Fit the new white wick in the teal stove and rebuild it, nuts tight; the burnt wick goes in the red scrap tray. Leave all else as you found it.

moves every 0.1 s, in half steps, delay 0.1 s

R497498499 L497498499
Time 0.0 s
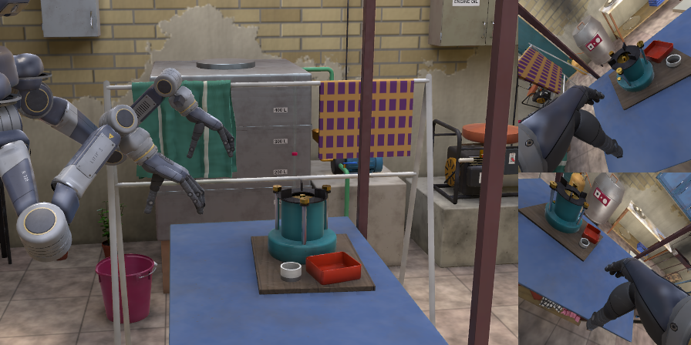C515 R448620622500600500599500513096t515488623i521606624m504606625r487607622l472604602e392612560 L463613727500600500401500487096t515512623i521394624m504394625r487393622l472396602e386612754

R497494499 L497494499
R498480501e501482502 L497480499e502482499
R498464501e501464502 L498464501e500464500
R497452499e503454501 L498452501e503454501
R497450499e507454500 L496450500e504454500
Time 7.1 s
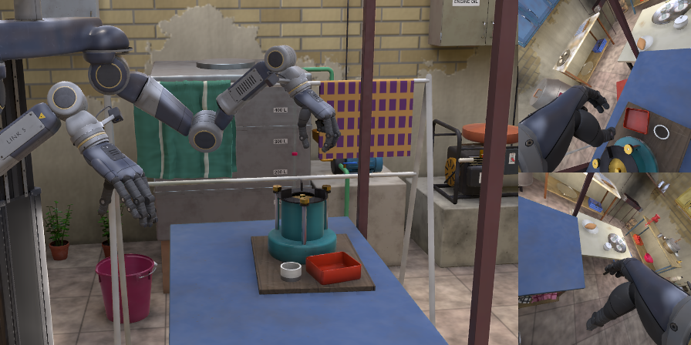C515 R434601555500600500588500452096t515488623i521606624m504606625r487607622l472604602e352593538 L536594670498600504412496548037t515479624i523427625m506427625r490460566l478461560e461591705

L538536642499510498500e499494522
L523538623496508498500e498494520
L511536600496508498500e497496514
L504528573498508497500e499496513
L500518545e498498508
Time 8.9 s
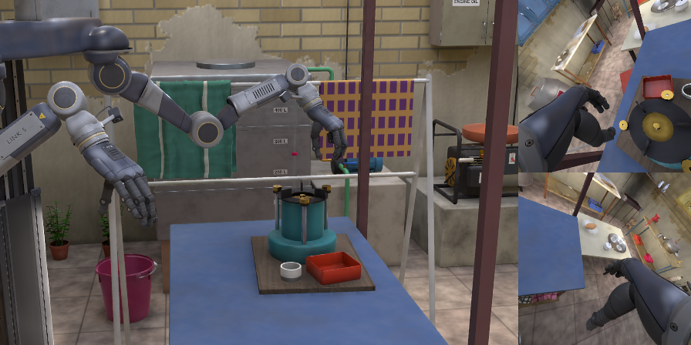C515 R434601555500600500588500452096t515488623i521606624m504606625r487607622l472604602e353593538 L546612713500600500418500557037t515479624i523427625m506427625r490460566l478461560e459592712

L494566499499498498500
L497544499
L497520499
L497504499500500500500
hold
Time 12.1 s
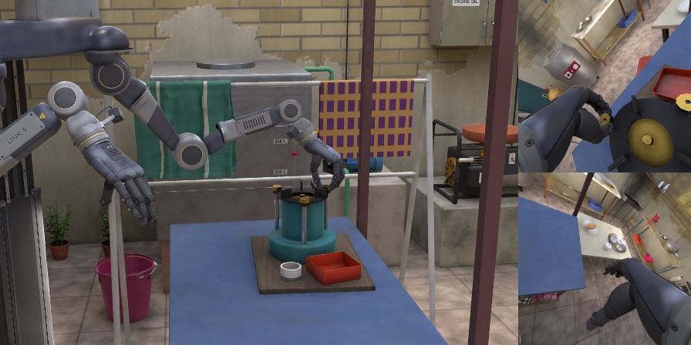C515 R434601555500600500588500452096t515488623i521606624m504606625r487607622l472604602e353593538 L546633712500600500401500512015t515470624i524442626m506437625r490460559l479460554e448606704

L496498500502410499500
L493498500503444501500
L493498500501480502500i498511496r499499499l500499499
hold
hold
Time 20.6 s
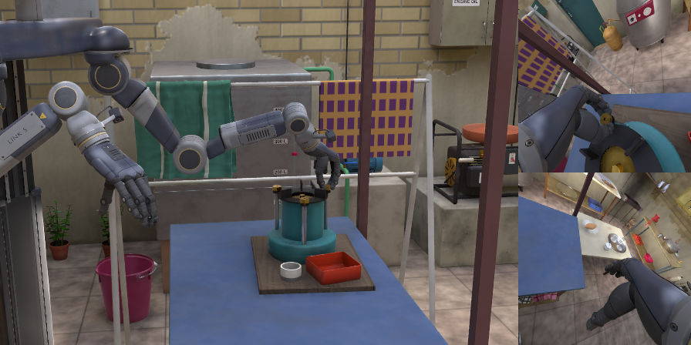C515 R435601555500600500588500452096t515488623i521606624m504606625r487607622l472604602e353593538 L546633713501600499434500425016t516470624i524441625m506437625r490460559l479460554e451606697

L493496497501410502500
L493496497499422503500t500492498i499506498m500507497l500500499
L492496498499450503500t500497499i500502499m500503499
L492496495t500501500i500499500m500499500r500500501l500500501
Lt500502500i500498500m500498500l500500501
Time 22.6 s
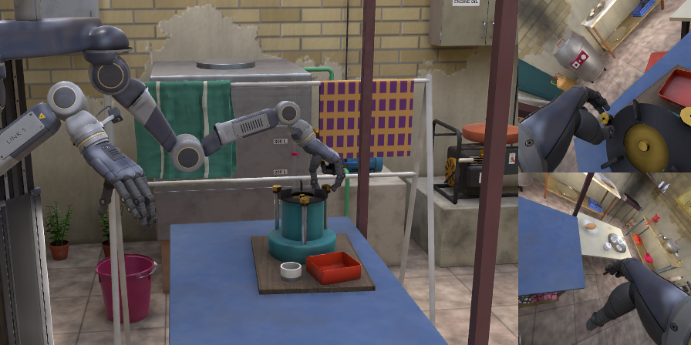C515 R434601555500600500588500452096t515488623i521606624m504606625r487607622l472604602e353593538 L545633712499600501401499515031t515476625i523430625m506430626r490460566l478461560e447607705

L498498504497600499500
L497496502497590499500
L497496499499568498500t500494500i500504500m500505500
L497496499500532500500
Lt500497500i500504500m500506500
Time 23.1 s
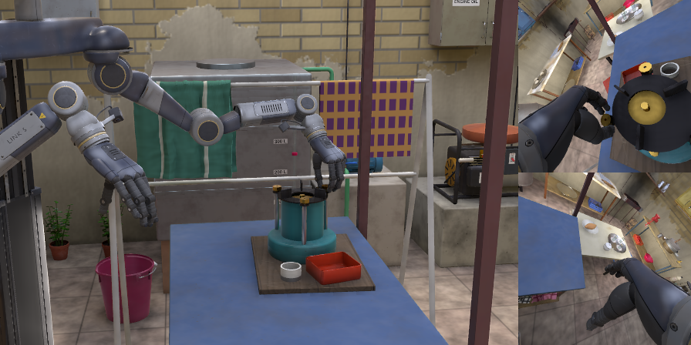C515 R434601555500600500588500452096t515488623i521606624m504606625r487607622l472604602e353593538 L546633712500600500441500581027t515474625i523432625m506432626r490460566l478461560e459590715

Lt500500499i500505500m500506499
L496498498500498500500m500506500
Li500505500m500503500
L498498501500478500500i500505500m500499500
L498498501502444499500i500505500e458560493
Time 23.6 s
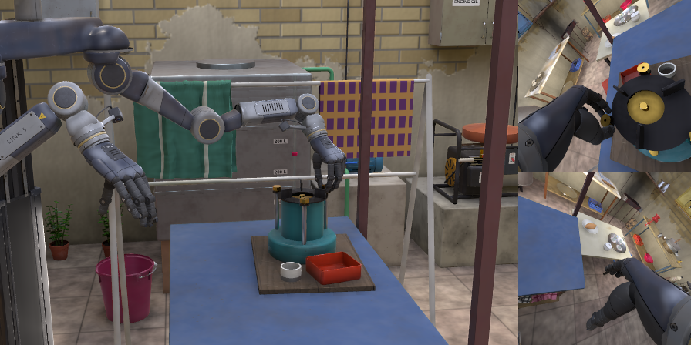C515 R434601555500600500588500452096t515488623i521606624m504606625r487607622l472604602e353593538 L546633712500600500440500580021t515475624i524439625m506438626r490460566l478461560e460589715

L494498499502420499500i500505500
L496498498500406500500t500496499i500501499m500503499
L499498498500398500500t501491498i499503498m500507498r500499498l501499498
L498498501500394500500t501487497i499505498m500510497r500500497l501500497
L497498499500392500500t501488497i499506498m500510496l501500497
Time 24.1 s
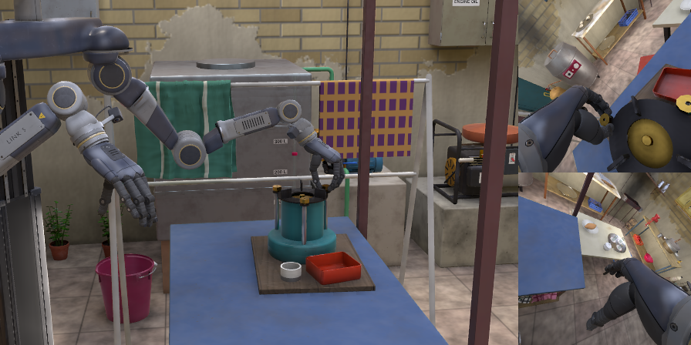C515 R434601555500600500588500452096t515488623i521606624m504606625r487607622l472604602e353593538 L546633712499600501400499509017t515471623i524442625m506436626r490460565l479461559e448605709

L497498499500392500500r500500497l501500497
L496498500500392500500r500500497
L496498500500390500500m499511496r500500497l500500498
L494498499501392502500r500500497l500500498
L492496498501404502500
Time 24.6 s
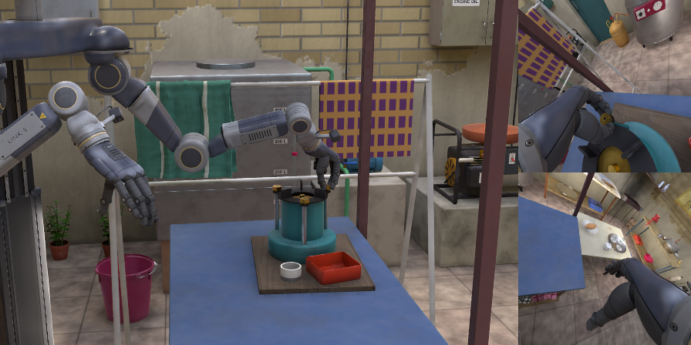C515 R434601555500600500588500452096t515488623i521606624m504606625r487607622l472604602e353593538 L547633713501600500440500420016t516470623i524442625m506436626r491460561l479461555e452604697

L492496498499414503500t499491498r500499497l500499498
L492496498499430503500t499494499i499504499m500506498r500500499l500500499
L491496496499464503500t499499500i500501500m500501500r500500501l500500501
Lt500501500i500499500m500498500
L491498494t500502500i500498500m500497500
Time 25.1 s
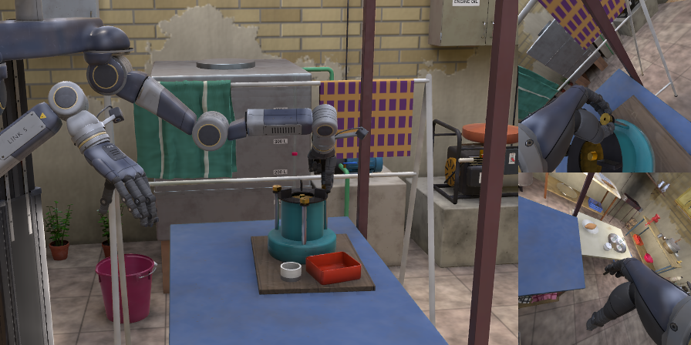C515 R434601555500600500588500452096t515488623i521606624m504606625r487607622l472604602e353593538 L547633713501600500494500400018t517471624i524440626m506435627r491460559l479460554e465588690

L492498495498514501500t500504499i500497499m500497499
L495498496498544501500t499505500i500494499m500495499r500500501l500500501
L494500499499570503500t499503500i499492499r500500503l500500502
L494498499501586502500i499492500m500498500r499499503l500501504e444566535
L496498498500598500500t499501501i499496501r499499503
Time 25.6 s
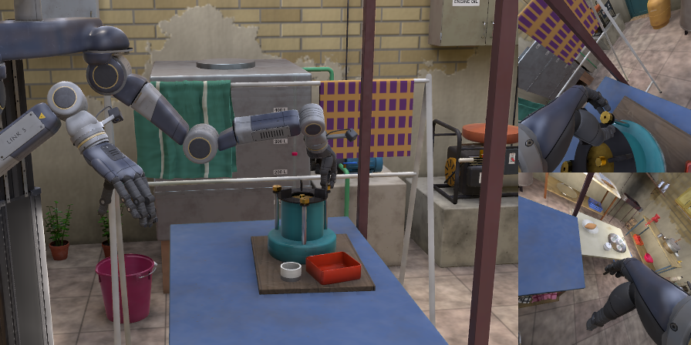C515 R434601555500600500588500452096t515488623i521606624m504606625r487607622l472604602e353593538 L546633712499600500457500410030t516475624i524431625m506429626r491460562l478461556e459597693

L497498499499606498500i500500501m500501500r500500502l500500502
L498498501499608498500i500502500r500500502l501500501
L498498501500608500500r500500502
L498498501500608500500r500500502
L498498501498608501500l500500501
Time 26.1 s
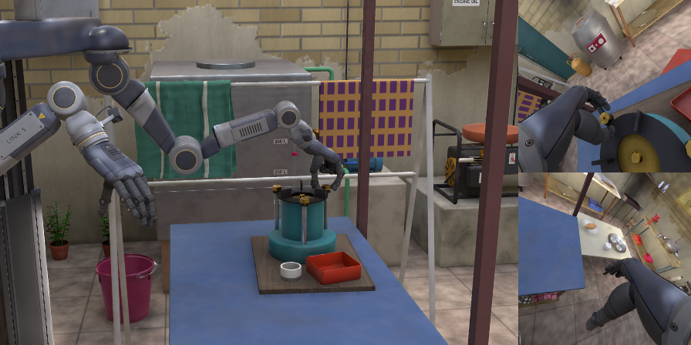C515 R434601555500600500588500452096t515488623i521606624m504606625r487607622l472604602e353593538 L545633712499600501401499487031t515476625i524430625m506430626r490460565l479461559e447608703

L498496501497608499500
L497496502497602499500
L497496502497594499500
L498496501497580499500t500494500i500505500m500506500
L498496501499546498500
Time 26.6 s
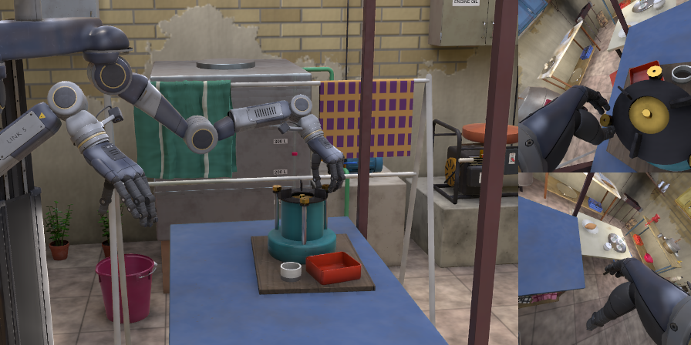C515 R434601555500600500588500452096t515488623i521606624m504606625r487607622l472604602e353593538 L546633712500600500432500573031t515476625i524430625m506430626r490460566l479461560e456596714

L497496499500514500500i500505500m500506500
Lt499500500i500505500m500506500
L496498498500498500500i500505500m500506499
Li500505500m500504499
L497498499500490500500i500505500m500500499
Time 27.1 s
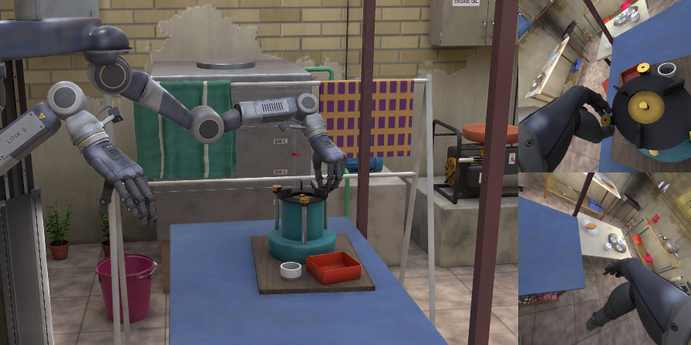C515 R434601555500600500588500452096t515488623i521606624m504606625r487607622l472604602e353593538 L546633712500600500441500581020t515474625i524439625m506439626r490460566l479461560e460589716

L497498502500458500500i500505500e468544501
L496498500500428500500i500506500
L496498498500410500500t501494499i499502499m500503499
L497498499500400500500t501488497i499504498m500506498r500500498l500499498
L497498499500394500500t502484496i498506497m500509497r500500497l501500497
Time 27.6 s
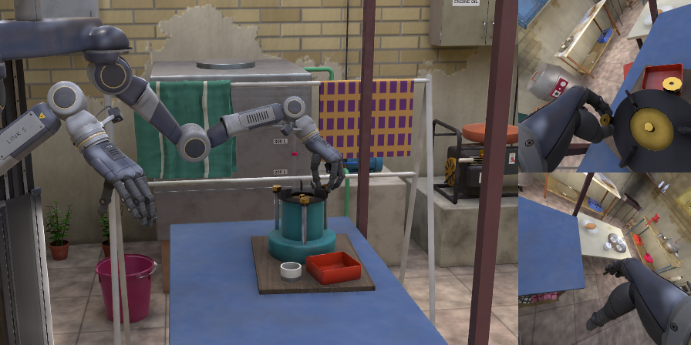C515 R434601555500600500588500452096t515488623i521606624m504606625r487607622l472604602e353593538 L546633712500600500407500536018t515473625i524443626m506436626r490460566l479461560e451601713

L497498499500392500500t501485496i498508497m499510496l501500497
L497498499501392502500m499511496r500500497l501499497
L496498500501392502500r500500497l501500497
L496498500501392502500t501488497r500500497l500500498
L493498500501392502500r500500497l500500498
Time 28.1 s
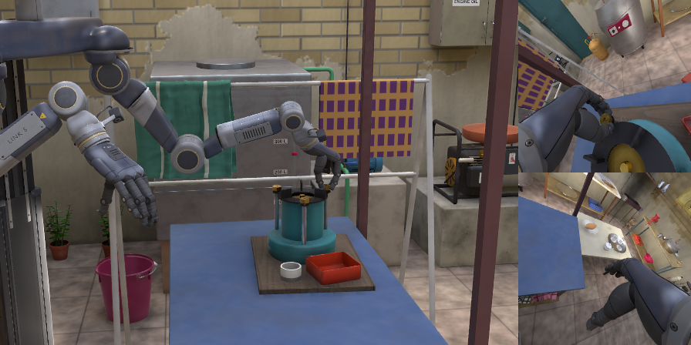C515 R435601555500600500588500452096t515488623i521606624m504606625r487607622l472604602e353593538 L546633712500600499420500440016t515470624i524442626m506436626r490460561l479460555e449607702

L493498500501398502500
L492498498501410502500t499488497r500499497l500499498
L492498498499422503500t499490497i499507497m500509496r500500498
L491498496499450503500t499496499i499503499m500503499r499500500l501500500
Lt500501500i500499500m500499500r500501502l500501501
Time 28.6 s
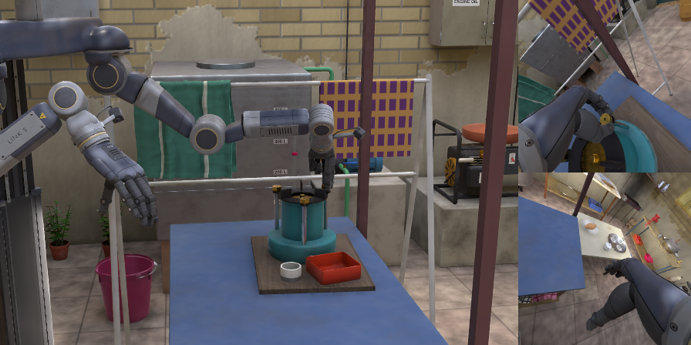C515 R434601555500600500588500452096t515488623i521606624m504606625r487607622l472604602e353593538 L547633713501600500491500400016t516470624i524442625m506436626r490459558l479460552e463591692

Lt500502500i500498500m500498500
Lt500503500i500497500m500497500r500500501
L492498495t500504500i499497500m500496500
Lt499505500i500491499m500494499r500500502l500500502
Lt499503500i499491499m500497499l501501502
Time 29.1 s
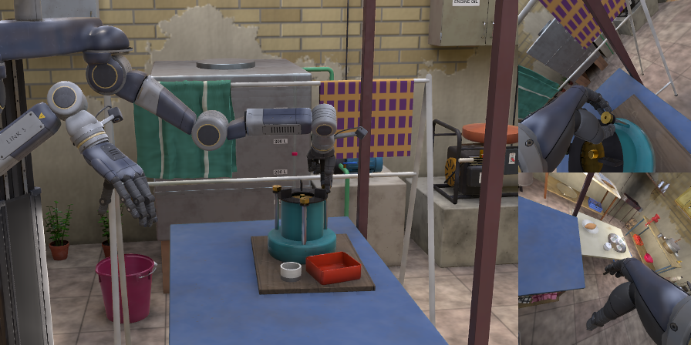C515 R434601555500600500588500452096t515488623i521606624m504606625r487607622l472604602e352593538 L546633713500600500494500400026t516474625i524435626m506431626r490460560l478461554e465588691

L497498499500520500500i499492499l501501503
L497498499500554500500i499499500m500501500r500500502
L494500499500576500500i500502500r500500502l500500502e448572533
L496500500500590500500r500500502
L497500499500602500500r500500502l500500502
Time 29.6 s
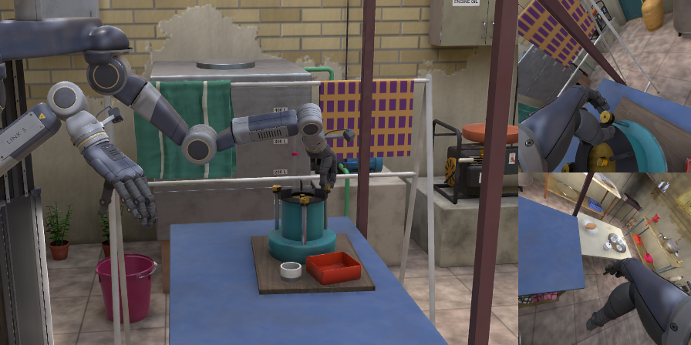C515 R434601555500600500588500452096t515488623i521606624m504606625r487607622l472604602e353593538 L546633712500600500453500412032t515477625i524429625m506430625r491460563l479462557e458598695

L497498499500606500500
L497498499500608500500r500500502
L498498501500608500500l500499501
L498498501500608500500
L497498502498608501500
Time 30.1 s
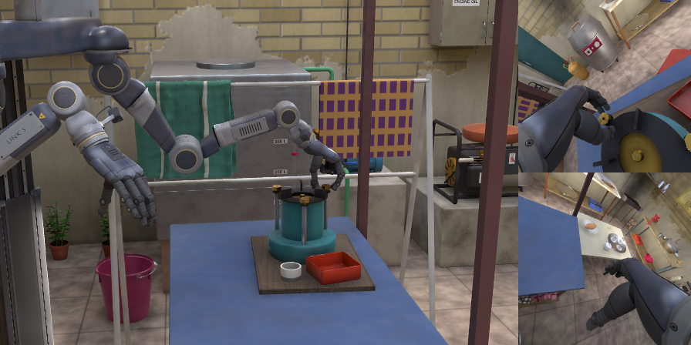C515 R434601555500600500588500452096t515488623i521606624m504606625r487607622l472604602e353593538 L545633712499600501400499493032t515477625i524430625m506430625r491460566l479461559e447608705

L497498502497608499500
L498496501497600499500
L498496501497592499500
L496496500499570498500t500495500i500505500m500505500
L496496500500534500500
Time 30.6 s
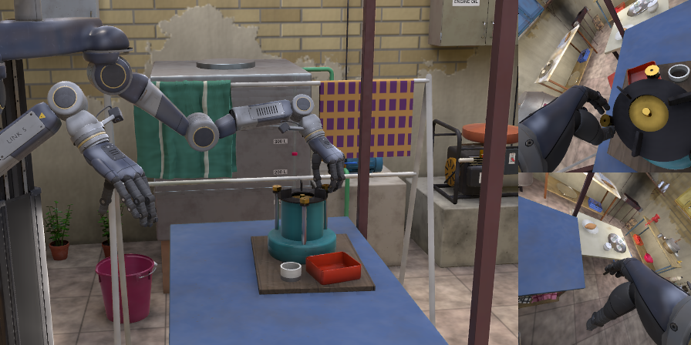C515 R434601555500600500588500452096t515488623i521606624m504606625r487607622l472604602e353593538 L546633712500600500435500576031t515476625i524430625m506430625r491460566l479461560e456594715

Lt500495500i500505500m500505500
Lt499500500i500505500m500505500
Li500505500m500505500
L499498498500498500500i500505500m500505500
L497498499500480500500i500505500m500501500
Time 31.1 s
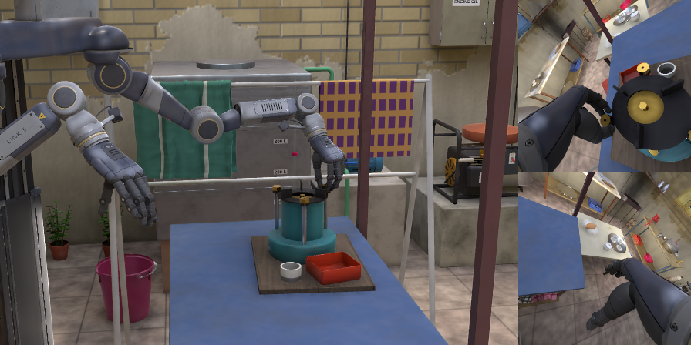C515 R434601555500600500588500452096t515488623i521606624m504606625r487607622l472604602e353593538 L545633712500600500441500581021t515474625i524438625m506438626r491460566l479461560e460589716

L497498499500446500500i500505500
L497500499500420500500i500505500m500499499
L497498499502404499500i500506500
L497498499502396499500t501494499i499502499m500504499
L497498499500392500500t501488498i499503498m500508498r500499498l500500498e474534467
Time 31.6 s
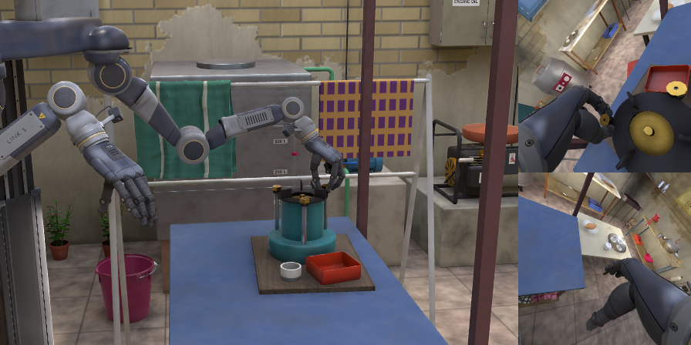C515 R434601555500600500588500452096t515488623i521606624m504606625r487607622l472604602e353593538 L546633712499600501404499529019t515474625i524445626m507436626r491460566l479461560e450603712

L498498501500392500500t501484496i498505497m499511497r500500497l501500497
L497500502500392500500t501487496m499512495
L495498503500392500500r500500497l501499497
L495498503501392502500t500490497i499506498r500500497
L492498503501392502500t499491497i499507497m499513495l500500498
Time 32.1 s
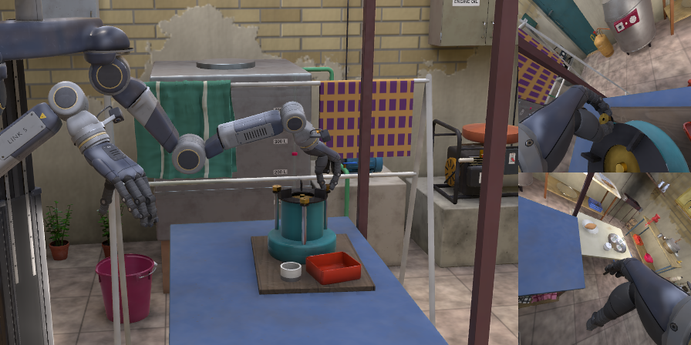C515 R435601555500600500588500452096t515488623i521606624m504606625r487607622l472604602e353593538 L547633712501600500425500434013t517468624i524444625m507435627r491460562l479460556e449606701

L491498501501402502500r499500497l500500498
L490498499499414503500
L487498499499430503500t499494499i499504499m499507498r500500499
L486498497499462503500t500499500i499500500m500501500r501500501l500500501
Lt500501500i500499500m500499500
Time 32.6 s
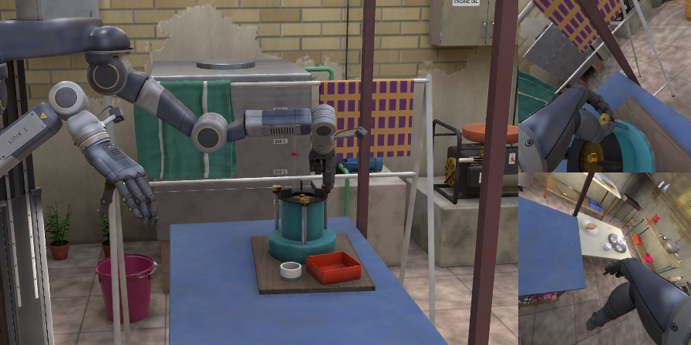C515 R435601555500600500588500452096t515488623i521606624m504606625r487607622l472604602e353593538 L547633713501600501493501400014t517469624i524444625m507435627r490460559l479460553e464589691

L487498494498500504500t499502500i500498500m500497500
L490500495498514504500t499504499i500498499m500497499r500500501
L491500496499546503500t499506500i500494499m500495499r500500501l500500501
L493500497499570503500t499505500i500490499r499500502l500501502
L494500499499586503500t498503501i499491499m500499499l500501504e446564539
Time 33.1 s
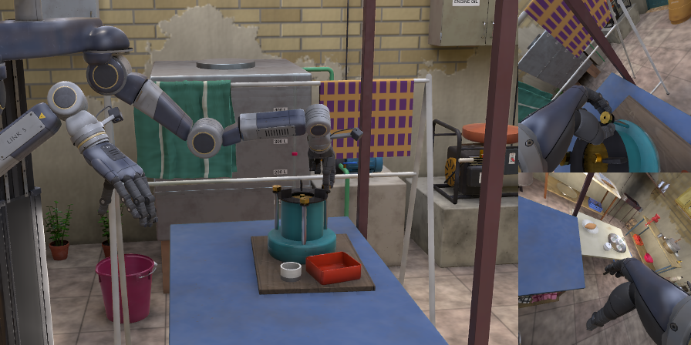C515 R434601555500600500588500452096t515488623i521606624m504606625r487607622l472604602e352593538 L546633712500600500472500404026t517474624i525435625m507429626r491460561l479460555e462593692

L497498499498600501500i498494500r499500502
L497498499498606501500t499501500i499499500r500500502
L497498499499606498500i500502501m500501500r500500502l500500502
L496498500499608498500r500500502
L497498502500608500500
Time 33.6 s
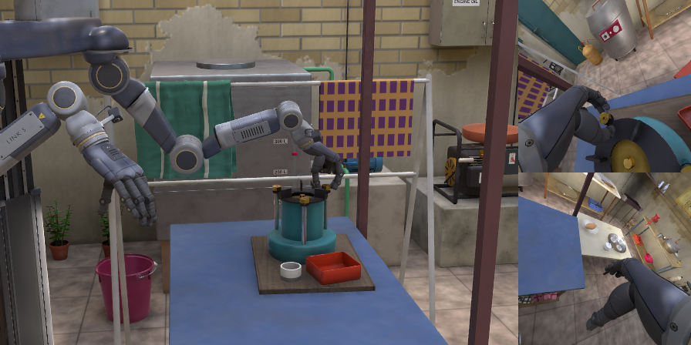C515 R434601555500600500588500452096t515488623i521606624m504606625r487607622l472604602e353593538 L545633712499600500406499467032t515476624i524429625m507429625r490460564l478461559e448607703

L498498501500608500500r500499502
L498498501497608499500
L498496501497602499500
L498496501497594499500
L497496502498580501500t500496501i500507500m500505500
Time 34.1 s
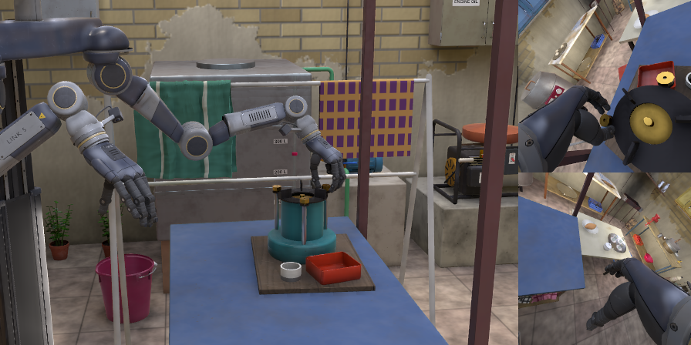C515 R434601555500600500588500452096t515488623i521606624m504606625r487607622l472604602e353593538 L546633712500600501421499561031t515476624i524430626m507430625r490459566l478461560e452600714

L496494500497546499500
L496496498t500496500i499507500m500506500
L496498498500500500500t500499500i499507500m500506500
Li500507500m500506500
Li500507500m500506500
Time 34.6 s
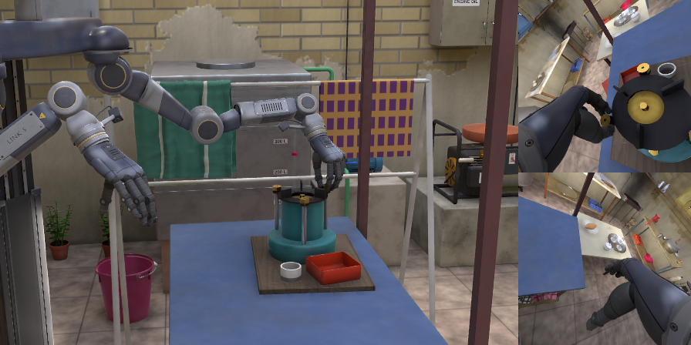C515 R434601555500600500588500452096t515488623i521606624m504606625r487607622l472604602e353593538 L545633712500600500441500581020t515474625i523440626m507437626r490459566l478461560e459589717

L498498501500490500500i500507499m499501499
L498498501500456500500t500495499i500503499m499502499
L496500500502426499500t501489497i499503498m499504498r500500499l501500499
L496498500502408499500t501484496i498505498m500507498r500500497l501500497
L496498498500398500500t502483496i498508497m500509497
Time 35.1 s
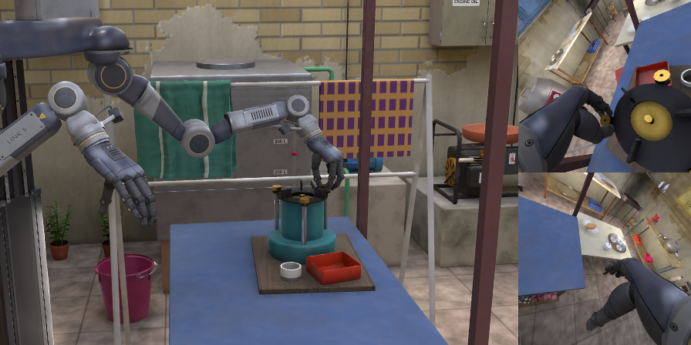C515 R434601555500600500588500452096t515488623i521606624m504606625r487607622l472604602e353593538 L546633712500600501415500552017t515472624i524443626m506438626r490459566l479461559e453598714

L496498498498394501500t502485496i498509497m500510496r500500497l501500497e470538467
L496498498500392500500m499511495r500500497l501499497
L496498498501392502500m499512495r500500497
L494498499501392502500i498510496r500500497l500500498
L493498497501392502500t502487496r500500497l500500498
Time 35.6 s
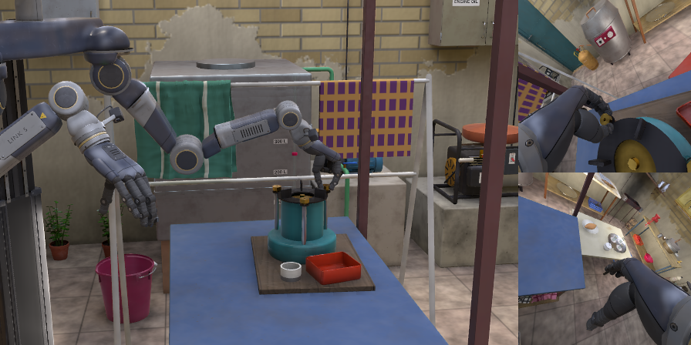C515 R435601555500600500588500452096t515488623i521606624m504606625r487607622l472604602e353593538 L546633712500600500410500456015t515470624i524443626m506437626r490460561l479460555e447607705

L493498497501392502500
L492498495501400502500m500511495r500499497l500499498
L492498495501410502500
L492498495499422503500t501491497i498508497m500509496
L491496494499454503500t500497499i499503499m499503499r500501501l500500501
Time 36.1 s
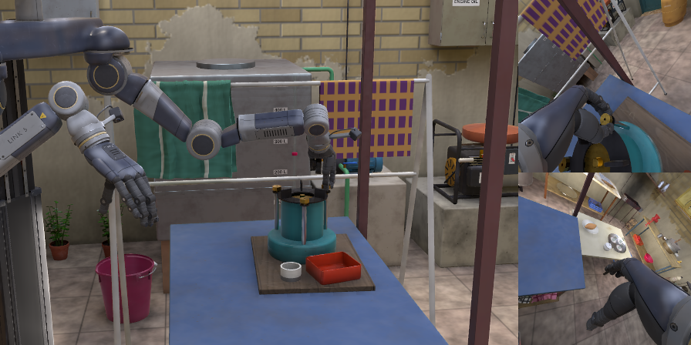C515 R434601555500600500588500452096t515488623i521606624m504606625r487607622l472604602e353593538 L547633713501600500482500402015t515471624i525443626m507437626r491459557l479460552e461595693

Lt500501500i500499500m499499500l500501501
Lt500502500i500498500m499498500
Lt500503500i500498500m500497500
Lt500505500i499497499m500497500
Lt500505500i500490498m500495499r500500502l500500503
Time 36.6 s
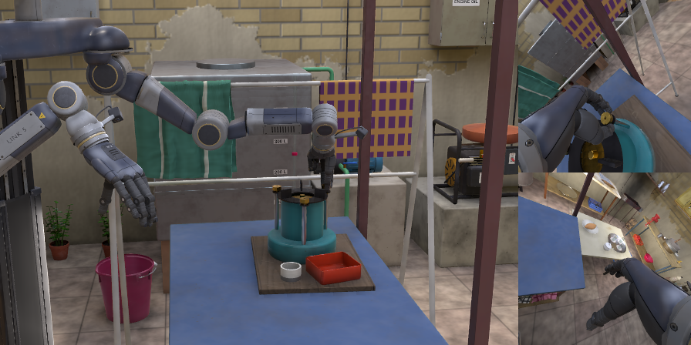C515 R434601555500600500588500452096t515488623i521606624m504606625r487607622l472604602e352593538 L546633713500600500495501400023t515473624i525437627m506433627r491460558l478460553e465588691

L495498496498502501500t500502500i499490498r499499505
L496500498498528501500i498491498m500498499l501501503
L496500500498560501500i499499500r500500504l501501503
L494500502500578500500m500501500r500500502e445570537
L496500500500592500500i500503501r500500502l500500502
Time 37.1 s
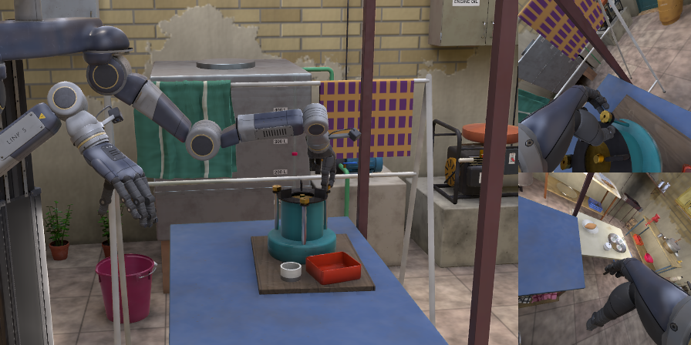C515 R434601555500600500588500452096t515488623i521606624m504606625r487607622l472604602e353593538 L546633712499600500465499406033t515476624i524427625m506429625r490460564l479461557e461595693

L496500498500604500500r500500502
L497498499500608500500l500500501
L497498499500608500500
L497498499499608498500
L498498501499608498500
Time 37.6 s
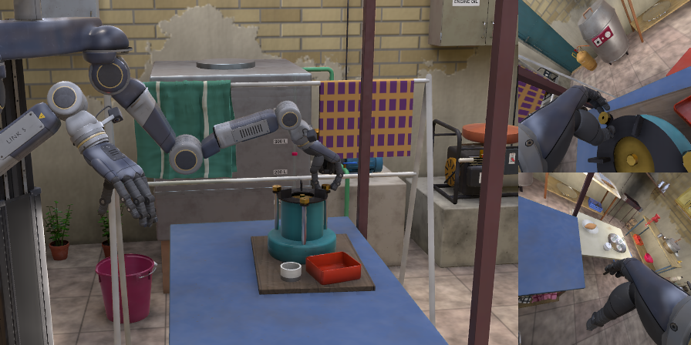C515 R434601555500600500588500452096t515488623i521606624m504606625r487607622l472604602e352593538 L545633711499600501403499477031t515476624i524430625m506430626r490460566l479462559e447607704

L498498504498608501500
L498496504498606501500
L498496501497598499500
L498498501497590499500m500501500
L496496500499564498500t500496500i500505500m500506500
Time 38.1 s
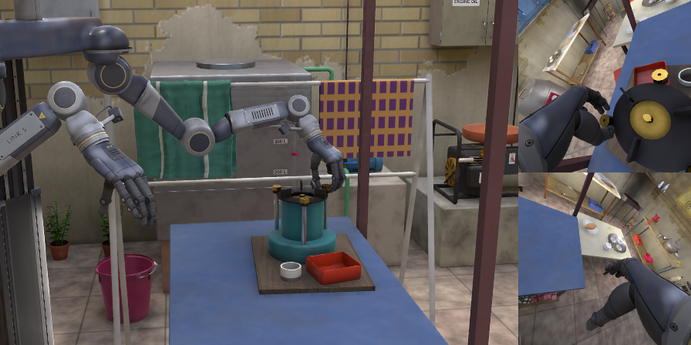C515 R434601555500600500588500452096t515488623i521606624m504606625r487607622l472604602e352593538 L546633712500600501426499568031t515476624i524430625m506430626r490460566l479462559e454597715

L494496499500528500500
Li500505500m500506499
L497496499t500502500i500505500m500506500
L497498499500498500500i500505500m500505500
L499498498i500505500m500502500
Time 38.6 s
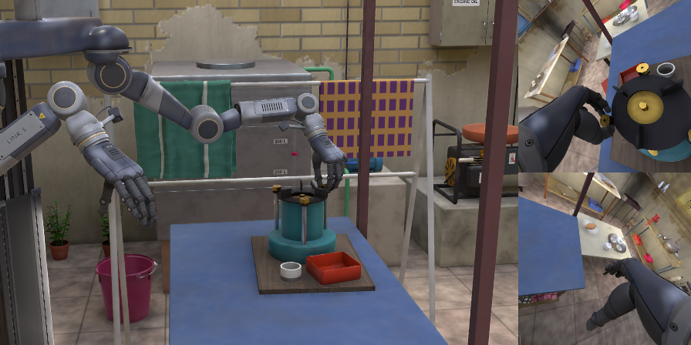C515 R434601555500600500588500452096t515488623i521606624m504606625r487607622l472604602e353593538 L545633712500600500442499581022t515475624i524437625m506438626r490460566l479462559e459589717

L497498499502476499500i500505500m500499499
L497498499502442499500i500505500
L496500500500420500500i500505500
L497498499500410500500i500505500
L497498499500404500500t500497500i500501500m500501500
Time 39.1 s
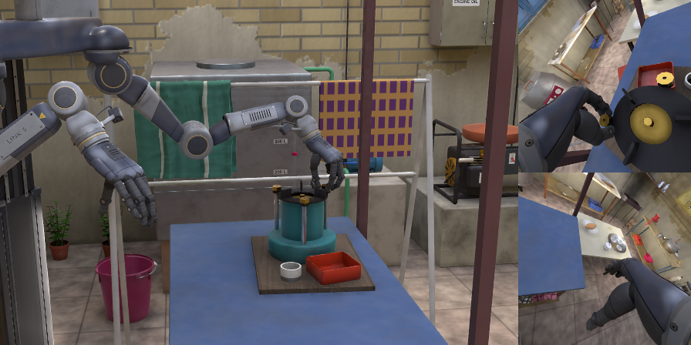C515 R434601555500600500588500452096t515488623i521606624m504606625r487607622l472604602e353593538 L545633712499600501412499547021t515476624i524443626m506436625r490460566l479462559e452599714

L497498499500404500500t500491499i499503498m500505499r500500499l500499499
L498498501500404500500t501486497i498505497m500508497r500500497l501499498e490518469
L497498502500402500500t501487496i498506497m499509496l501499497
L495498503500402500500t501490497i499507498m499511496r500500497
L495498503501402502500t500492498r500500497l500500498
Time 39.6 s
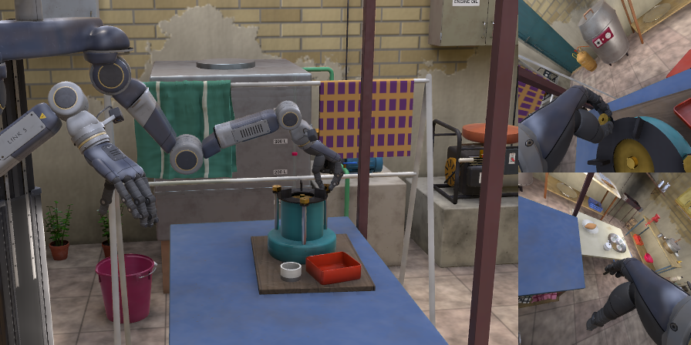C515 R435601555500600500588500452096t515488623i521606624m504606625r487607622l472604602e353593538 L546633711500600500409500459013t516467623i523445625m506434626r490460563l479460557e447607705

L492498503501402502500i499508497r500500497l500500498
L491498501501402502500r500500497l500500498
L488498500499418503500t499493498m499512496r500500497l500499498
L487498499499454503500l500499498
Lr500499497l500499498
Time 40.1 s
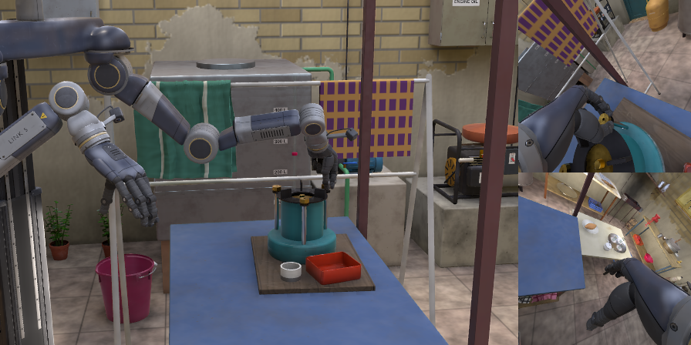C515 R435601555500600500588500452096t515488623i521606624m504606625r487607622l472604602e353593538 L547633713501600500468500405012t517467623i524445625m506434626r490460559l479460553e459597695

Lt498493498l500499498
hold
L488498496r499499499l500499499
L488494496
L490492495
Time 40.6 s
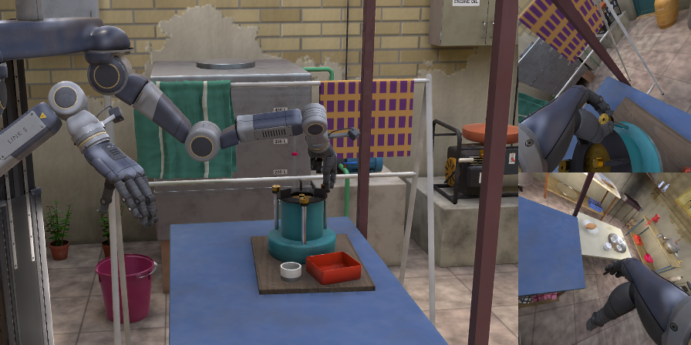C515 R435601555500600500588500452096t515488623i521606624m504606625r487607622l472604602e352593538 L547632713501600500470500404012t517468623i524445625m506435626r490458556l478458551e460596694

Lt497492498r500498499
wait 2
L490498495
L491502496499496503500
L491502496499474503500
L488500496499456503500t498494498i498505498m500509497
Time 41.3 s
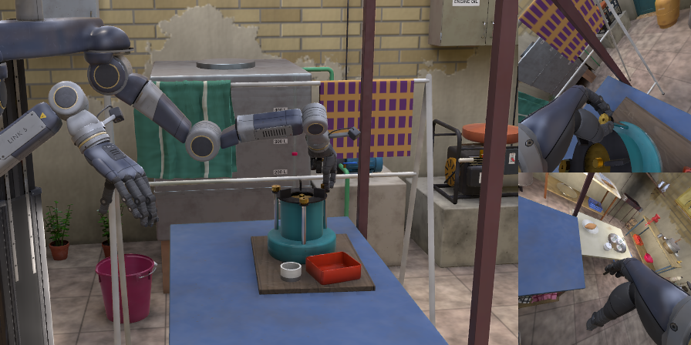C515 R435601555500600500588500452096t515488623i521606624m504606625r487607622l472604602e352593538 L547632713501600500472501404012t517468623i524445625m506435626r490457556l478458551e460595694

L487500494498468504500t499498499i499502499m500503499
Lt500501500i500499500m500499500
Lt500503500i500499500m499499500
L487500494499506503500t500504500i500498499m499498499
L490500495499536503500t499505500i500498499m500497499
